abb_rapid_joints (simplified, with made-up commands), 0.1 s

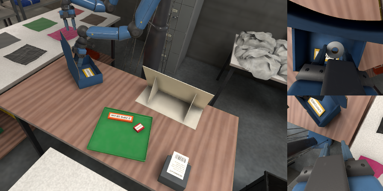R joints 14 11 100 21 -115 -67, 479 -242 229, -1 34 -94, 88 -45 -17, 40. L joints -29 14 75 -9 -74 31, 529 9 107, 29 1 -96, 1 -100 -1, 53. Torso joints 826. Base. Camera 760 1061 863, -45 -55 -70, -84 52 12
T_ROB_R: MoveAbsJ [14.4,10.6,100.2,21.1,-114.6,-67.3], v10, fine, tool0;
T_ROB_R: g_MoveTo 40.2;
T_ROB_L: MoveAbsJ [-28.7,13.6,74.7,-9.0,-73.9,30.7], v10, fine, tool0;
T_ROB_L: g_MoveTo 52.5;
Set_torso [826.4];
Set_base [0.0,0.0,0.0];

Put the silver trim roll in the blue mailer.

T_ROB_R: MoveAbsJ [14.4,10.6,100.1,21.1,-114.6,-67.3], v10, fine, tool0;
T_ROB_L: MoveAbsJ [-28.8,13.8,73.5,-9.0,-72.8,30.9], v50, fine, tool0;
T_ROB_L: g_MoveTo 52.3;
Set_base [-0.1,-0.1,0.0];
